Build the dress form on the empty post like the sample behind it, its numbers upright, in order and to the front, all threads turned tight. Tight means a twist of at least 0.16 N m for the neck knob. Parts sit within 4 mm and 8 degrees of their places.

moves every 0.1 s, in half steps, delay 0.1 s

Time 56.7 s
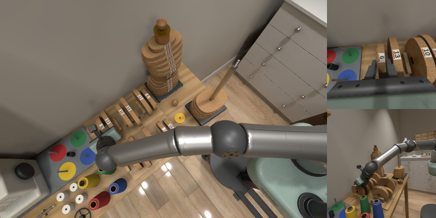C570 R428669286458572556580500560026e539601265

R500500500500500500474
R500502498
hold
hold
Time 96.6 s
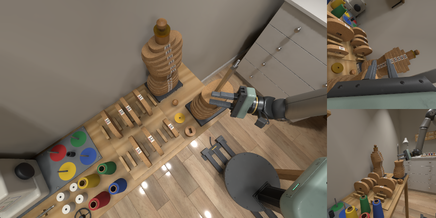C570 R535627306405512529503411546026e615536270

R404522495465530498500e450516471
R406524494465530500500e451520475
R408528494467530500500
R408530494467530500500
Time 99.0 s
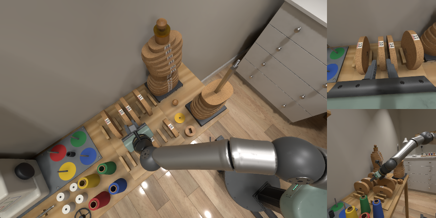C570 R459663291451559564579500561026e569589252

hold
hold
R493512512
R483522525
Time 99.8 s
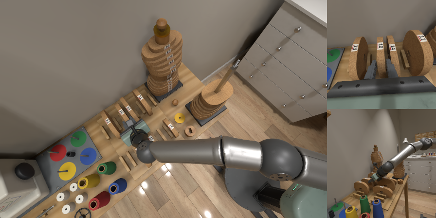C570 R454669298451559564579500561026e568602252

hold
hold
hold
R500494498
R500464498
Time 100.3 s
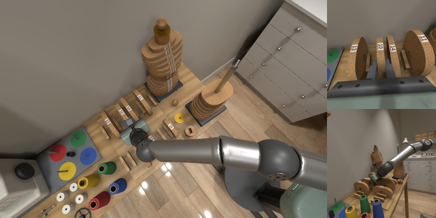C570 R454668298451559564579500561019e568602252

R500430500
R504406499505496503500
R509396496511492503500
R524392496519486503500
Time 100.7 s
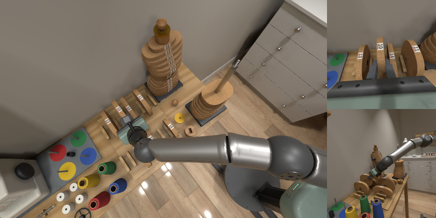C570 R455649297448555565577499563019e571586254

R539398499527480502500
R555408505533478500500e548380486
R564416511537478499500
R572424517539478499500
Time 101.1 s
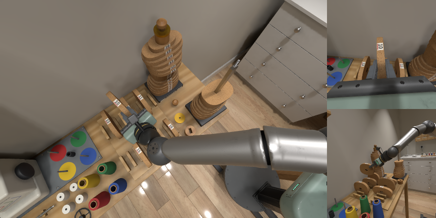C570 R464630298438541567568485572019e581559252

R577430520540478496500
R577432520540478494500
R577432520540478496500
R579434520540476496500
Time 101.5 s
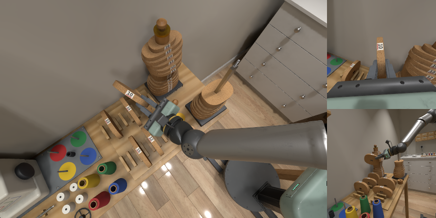C570 R482614302427522565554461575019e596542252

R581436519540476494500
R582438517540478494500
R584440516540478496500
R584442516538476497500
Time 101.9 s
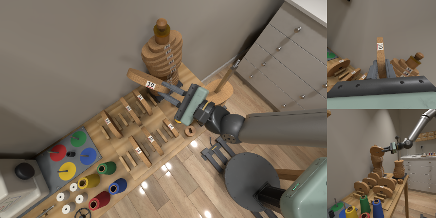C570 R503598306415505553537434566019e612530254

R586444516538476495500
R588448514540478494500
R590452513540478494500
R592456515537478493500
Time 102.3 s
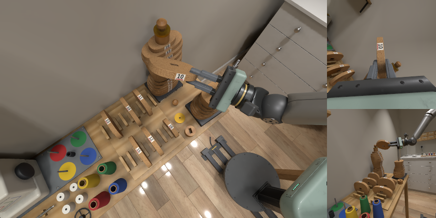C570 R520588308408497539525418551019e628522253

R595462516537478493500
R595472518539478492500
R596484522541476490500
R599500525540476488500
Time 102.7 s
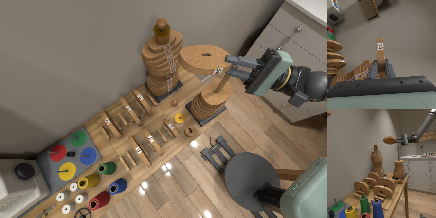C570 R542581312403494522512405529019e640518252

R595512528538478489500
R579518528533480490500
R560520525525484492500
R533514517516492496500
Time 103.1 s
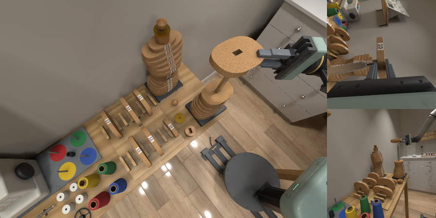C570 R562584317400500505501400504019e643519257

hold
hold
hold
hold
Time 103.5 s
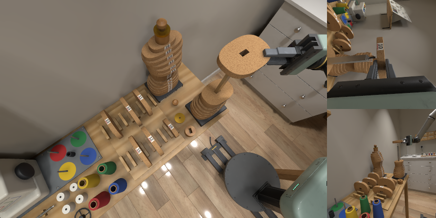C570 R564585318400500503500400500019e643519258

hold
hold
R498500500
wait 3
R500524500e483508514
R501550498
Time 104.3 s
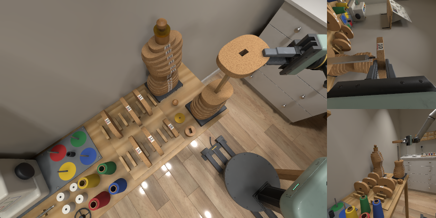C570 R564586318400500503500400500019e642520259

R500556500
R502552500
R500556500
R500566500
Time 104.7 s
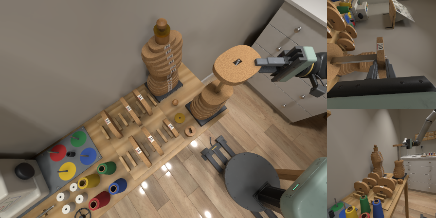C570 R564600318400500503500400500019e637525268

R500582500
R500596500
R500600500
R500596500500500500510e462568565
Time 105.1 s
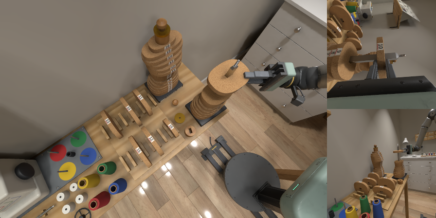C570 R564617318400500503500400500019e630537282

R500578500500500500507
R500558500
R502530500
hold
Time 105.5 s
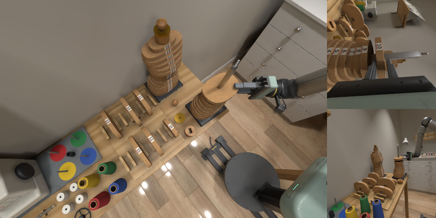C570 R564633318400500503500400500026e625547291

hold
hold
hold
hold
R534496498498500500500
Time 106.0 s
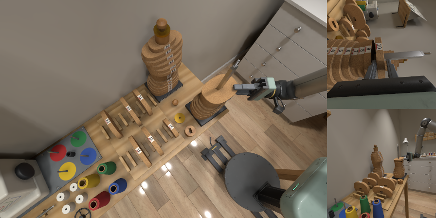C570 R564633318400500503500400500027e625547291

R560486493496502501500
R532458480484504502500
R479434464469508501500
R435446460463512501500
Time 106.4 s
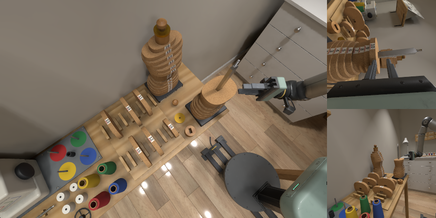C570 R569625313400500506501401513026e630538285

R412468468463516501500e477466440
R403482474463518501500e467478448
R400490477463522499500
R404500485460526497500
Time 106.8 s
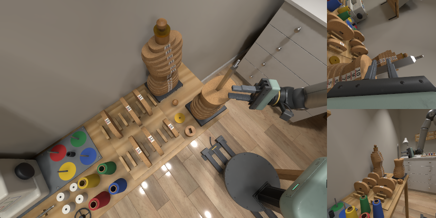C570 R551620308402503517504407537026e625532273

R408506487460528497500
R414512494463528499500
R419518497463528499500
R424524500463530499500
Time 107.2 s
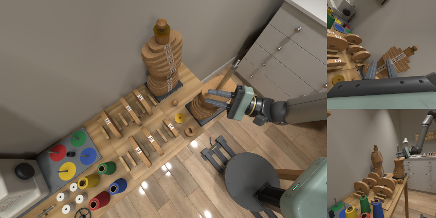C570 R531622306407512535513422561026e617533267

R428528499463532499500
R430536501463532499500
R433540504465530500500e449528486
R437544505466530502500
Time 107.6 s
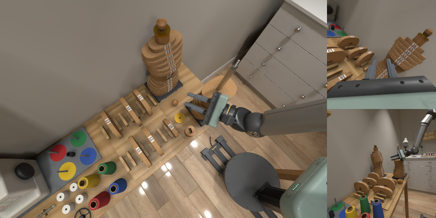C570 R515629306417525551530442576026e607538264

R437546503466532502500
R439550505464534505500
R439556505464532505500
R441558504466532504500
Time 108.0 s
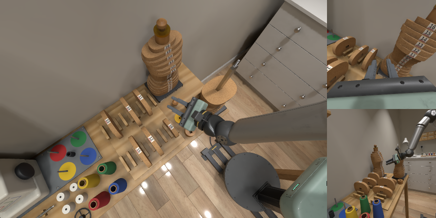C570 R499641307432540562553468579026e595548263

R441558504467534506500
R443562502467534508500
R445562501467532508500
R453554501471526507500
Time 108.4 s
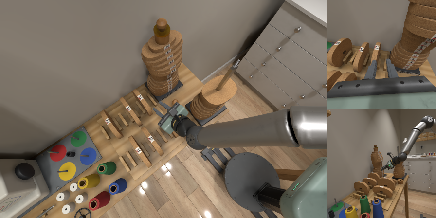C570 R486655307446553565573491568026e584562262

R463542501479520505500
R480522503488512503500
R494506501
hold
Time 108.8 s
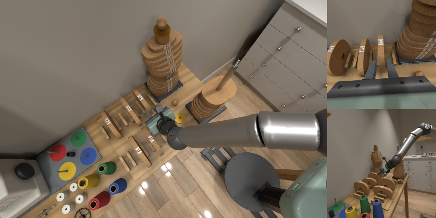C570 R480660307451559564579500561026e580570263

hold
hold
hold
R502500500
hold
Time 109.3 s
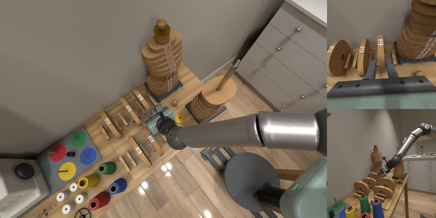C570 R481660307451559564579500561026e580570263

hold
hold
R492510510500502500500
R482520521
R481524525
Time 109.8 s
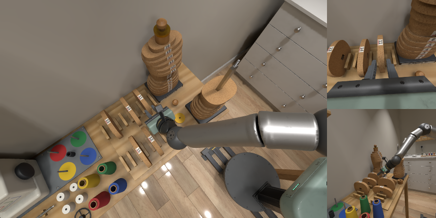C570 R479662309451559565580500560026e579573264

R485520522
R489514513
R495506505500500502474
hold
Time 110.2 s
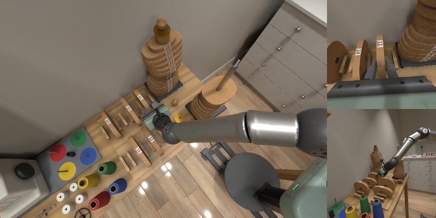C570 R476666313451558565580500560025e577578265

hold
hold
R498494500
R498462500
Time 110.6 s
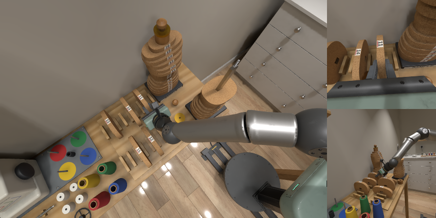C570 R476665313451558565580500560019e577578265

R502428500
R514406497506494501500
R524398496516488500500
R540400494527482502500
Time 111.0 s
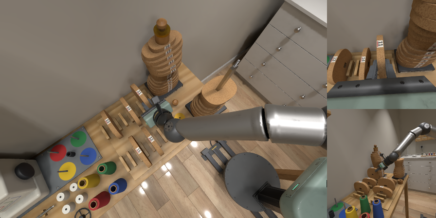C570 R480643312446552566576495565019e584563263

R551406492535476502500
R555414491539472499500
R556420493538472497500
R556424494538472497500
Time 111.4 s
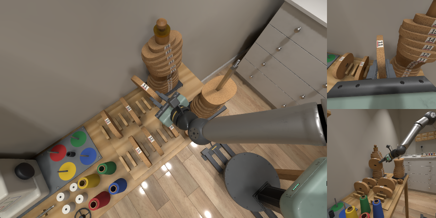C570 R493624310432533566560473575019e596545260

R558426494540472496500
R559428496541474498500
R559428498541474498500
R560430500540474496500
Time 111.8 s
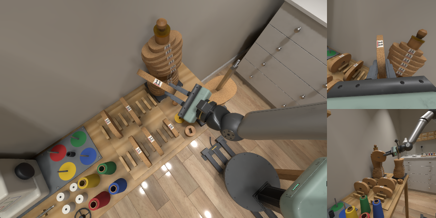C570 R506608309420515558544448574019e610533259

R563430503540474496500
R565432507540474496500
R568432510542476496500
R571434511542478496500
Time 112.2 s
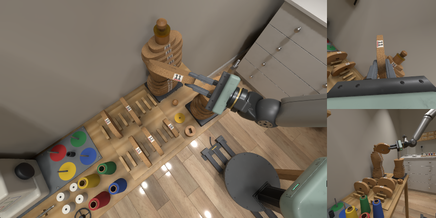C570 R522593311410502544528426560019e625525257

R573440511542478494500
R577446512544478493500
R579452512544478493500
R583466513541476492500
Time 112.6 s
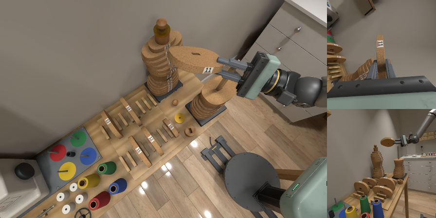C570 R537583313405496530517410540019e638519253

R588480515541476492500
R593498516541476490500
R593512516538476489500
R582520515534480489500
